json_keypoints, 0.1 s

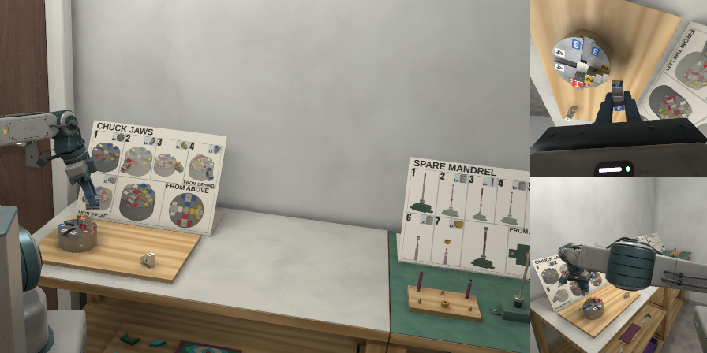R 683 -111 122, -2 -35 -94, 100 -6 0, 18. Camera -964 -232 799, 92 -20 -34, -18 -98 7
{"arm": {"points": [684.7, -68.7, 234.2, 663.8, -109.4, 121.7, 701.4, -111.6, 121.8]}}

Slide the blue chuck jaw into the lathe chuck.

{"arm": {"points": [695.8, -26.6, 238.1, 672.5, -62.6, 125.6, 691.3, -69.5, 125.7]}}
